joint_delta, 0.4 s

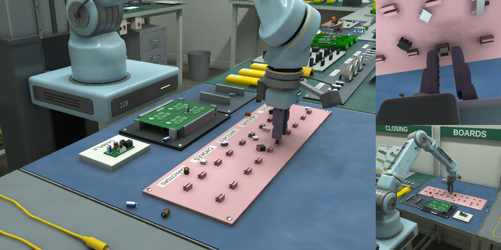R joints -5 50 -25 92 14 51 134, 613 -107 27, 0 0 -100, 0 100 0, 16. Torso joints 487. Base. Camera 839 -766 319, -50 78 -38, 84 54 0

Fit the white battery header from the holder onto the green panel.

R500502501501502497501500 B500500500
